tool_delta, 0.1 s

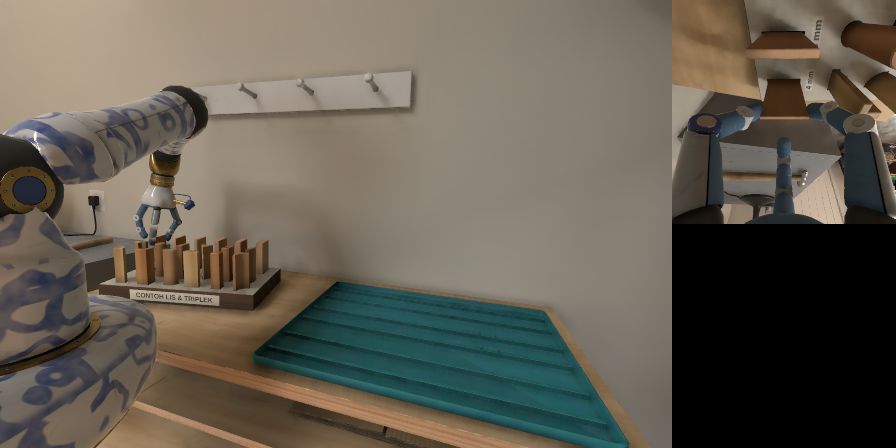R -511 192 935, -20 98 2, -60 -10 -79, 51, tips 0 -36 146, 31 19 147, -25 14 145. Base. Camera 314, 0 15 99, 100 -3 0

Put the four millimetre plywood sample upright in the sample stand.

R500500500500500500505t500498500i502501500m497502500 B500500500
